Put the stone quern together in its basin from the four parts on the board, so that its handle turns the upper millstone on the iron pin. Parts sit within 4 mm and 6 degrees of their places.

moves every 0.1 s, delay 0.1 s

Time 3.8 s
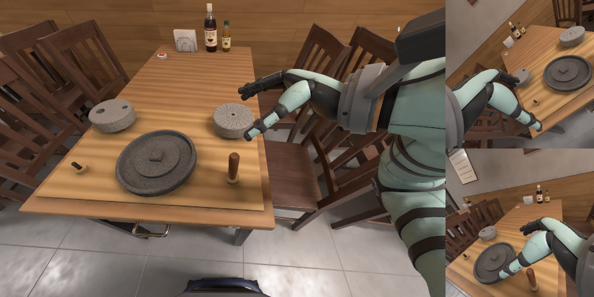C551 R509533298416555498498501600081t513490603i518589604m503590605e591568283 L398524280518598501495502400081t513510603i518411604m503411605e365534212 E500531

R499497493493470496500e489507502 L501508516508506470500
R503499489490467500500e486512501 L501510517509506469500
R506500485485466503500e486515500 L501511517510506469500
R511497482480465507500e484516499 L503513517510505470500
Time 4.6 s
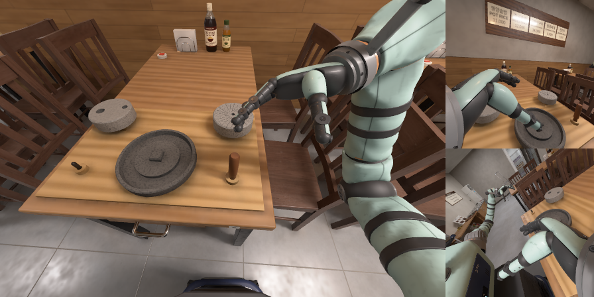C551 R517528284460520411415527545081t513490603i518589604m503590605e579577284 L404533297587548509492532406081t513510603i518411604m503410605e367564212 E500531

R522479494469467508500e467510500 L521510522502505479500e516541530
R521478500470466504500e465506501 L525508523500506480500e519538534
R519479504471464500500 L528507524498506481500e523535536
R516481508473463495500 L531506526496507483500e522528535
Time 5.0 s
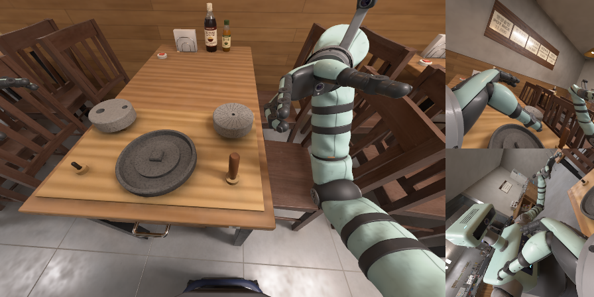C551 R528517282508474404404524485081t513490603i518589604m503590605e565582284 L414537307598518501494536407081t513510603i518411604m503410605e373580224 E500531

R513483511476464491500 L533505526494507484500
R510486514480465488500 L532506525492507485500
R507488515484467487500 L532505524491507486500
R506490516487470486500 L532505522489507487500
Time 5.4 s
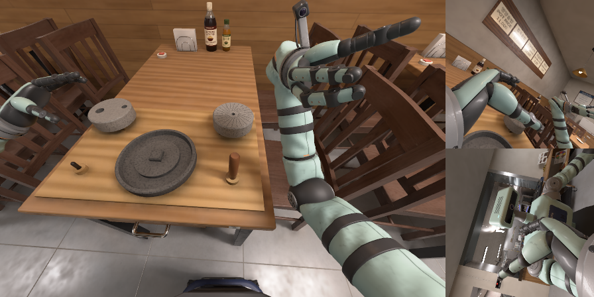C551 R535510289546441434430521432081t513490603i518589604m503590605e551582283 L427539318599493489491528404081t513510603i518411604m503410605e382589237 E500531

R506492518489472485500 L531506521488507488500
R505493520489474485500 L531506520487507490500
R505494523488476485500 L531506519486507491500e522508523
R504494526487478483500 L532505518485507491500e523508522
